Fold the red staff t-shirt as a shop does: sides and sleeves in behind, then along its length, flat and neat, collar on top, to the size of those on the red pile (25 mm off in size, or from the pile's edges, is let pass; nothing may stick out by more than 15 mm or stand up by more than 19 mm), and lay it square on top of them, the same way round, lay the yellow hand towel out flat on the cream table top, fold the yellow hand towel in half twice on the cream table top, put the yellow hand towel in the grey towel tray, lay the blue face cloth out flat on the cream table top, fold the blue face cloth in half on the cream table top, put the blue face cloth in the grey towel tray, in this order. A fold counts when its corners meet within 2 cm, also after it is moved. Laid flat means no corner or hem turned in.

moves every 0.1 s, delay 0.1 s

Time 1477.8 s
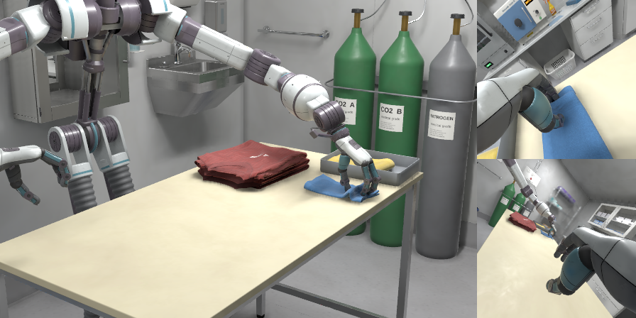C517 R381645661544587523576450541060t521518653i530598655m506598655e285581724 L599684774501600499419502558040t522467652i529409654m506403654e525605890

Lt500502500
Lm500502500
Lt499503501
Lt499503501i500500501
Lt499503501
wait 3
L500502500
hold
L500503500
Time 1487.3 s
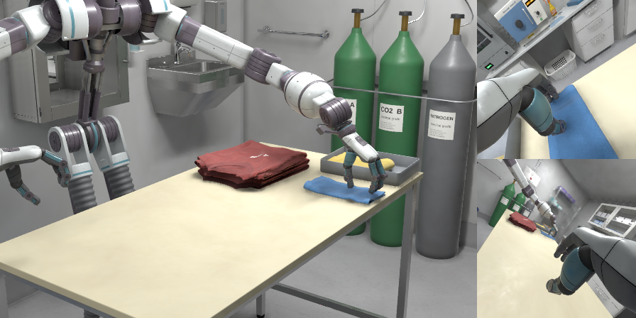C517 R381645661544587523576450541060t521518653i530598655m506598655e285581724 L604681772501600499419501559058t521481653i529403655m506403654e525603886

hold
hold
hold
L500502500
L500503500
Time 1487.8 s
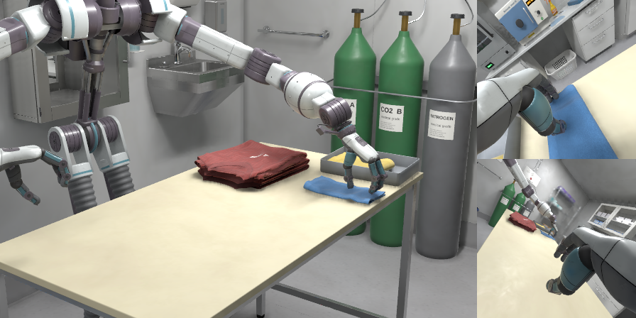C517 R381645661544587523576450541060t521518653i530598655m506598655e285581724 L604681773501600499419501558058t521481653i529403655m506403654e525603886

L500504501
L500505501
L499506501
L499506500
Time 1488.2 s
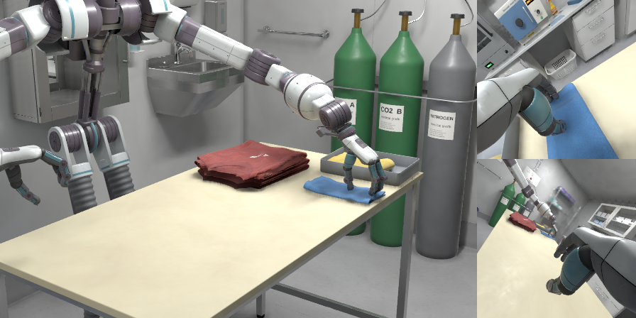C517 R381645661544587523576450541060t521518653i530598655m506598655e285581724 L604683773501600499419501558058t521481653i529403655m506403654e525604886

L499506500
L499506500
L500499500i501500500m500500501
hold
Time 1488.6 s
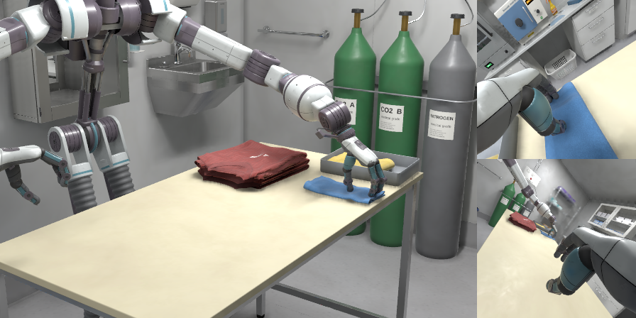C517 R381645661544587523576450541060t521518653i530598655m506598655e285581724 L603684773501600499419502558057t521481653i529403655m506403654e524605885

Lt501501501
Lt501501500
hold
L500501500
Lm500499500
